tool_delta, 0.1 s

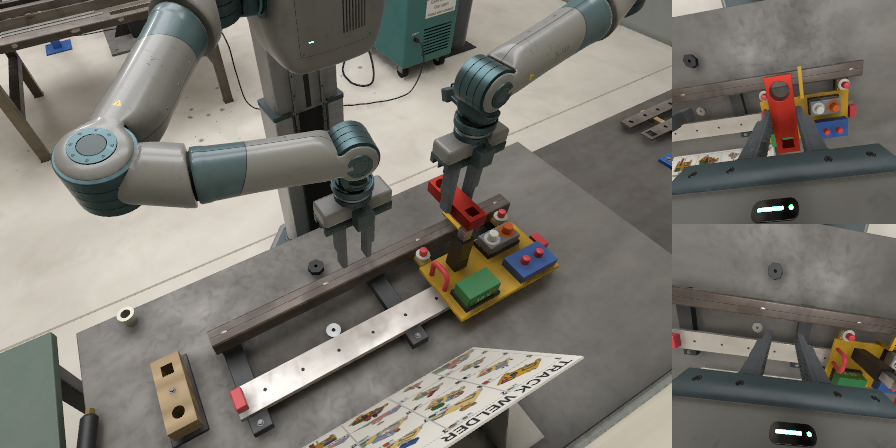R 2 657 489, 0 100 0, 88 0 47, 42. L 209 612 581, 0 100 1, 88 -1 47, 40. Base. Camera 835, -4 76 65, 100 5 0

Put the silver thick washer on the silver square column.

R500500500 L501499503501500499461 B500500500
